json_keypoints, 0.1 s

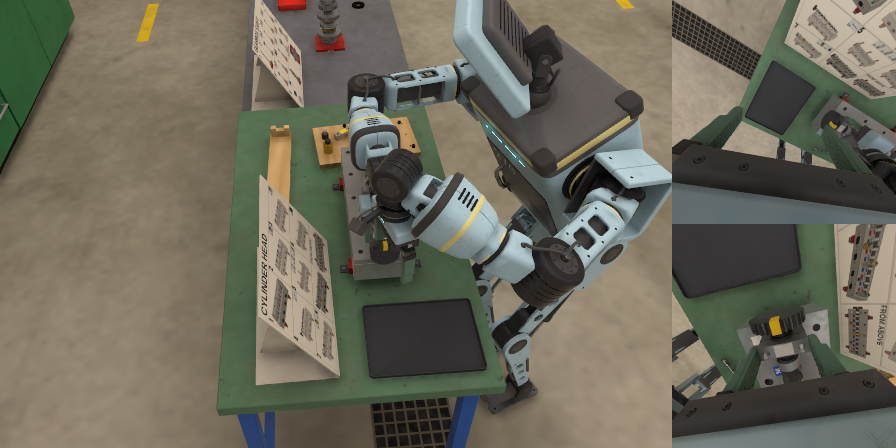R 477 9 158, 0 0 -100, 96 -29 0, 65. L 550 212 338, 0 0 -100, 0 -100 0, 110. Base. Camera 895 898 1229, -22 -66 -72, -93 36 -4
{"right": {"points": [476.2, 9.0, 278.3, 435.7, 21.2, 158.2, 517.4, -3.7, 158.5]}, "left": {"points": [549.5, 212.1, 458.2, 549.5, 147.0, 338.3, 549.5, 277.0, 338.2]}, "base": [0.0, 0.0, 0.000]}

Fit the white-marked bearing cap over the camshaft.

{"right": {"points": [476.3, 9.0, 277.3, 430.0, 23.0, 157.2, 523.1, -5.4, 157.5]}, "left": {"points": [549.6, 212.1, 458.1, 549.6, 147.0, 338.2, 549.6, 277.0, 338.1]}}
